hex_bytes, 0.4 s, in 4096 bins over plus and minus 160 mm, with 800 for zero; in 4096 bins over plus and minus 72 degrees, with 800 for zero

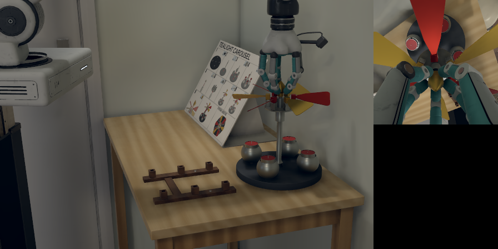R 234 336 1315, 0 100 0, -94 0 -35, 24, tips 0 -20 147, 19 -6 147, 12 16 147, -11 16 148, -19 -6 147. Base. Camera 1357, -1 31 95, 100 3 0

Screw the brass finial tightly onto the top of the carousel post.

7FF800803809801347CDD8007DC80382A7E57F681E8237F57E18237FD7E97F17FF800800800
